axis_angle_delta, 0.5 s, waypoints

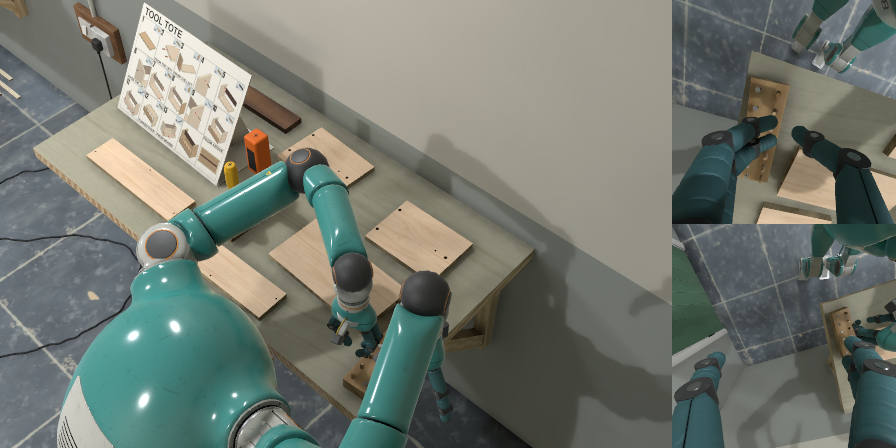R 317 -304 326, 0 0 -100, 0 100 0, 126, tips 0 -75 146, 12 74 147, -12 74 147. L 340 -65 106, 1 0 -100, -49 87 0, 15, tips 0 17 144, 12 -15 146, -12 -15 146. Base. Camera -165 -908 1605, 32 57 -76, 85 -52 -3

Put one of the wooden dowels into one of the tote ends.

right position: 0.0 0.0 0.0
left position: -1.6 -2.1 -2.7; rotation: -0.06 0.03 -1.00 5.1; gripper: 1.8; thumb: 0.0 0.2 0.1; index: 0.0 -0.2 0.0; middle: 0.0 -0.2 0.0
base: 0.0 0.0 0.0
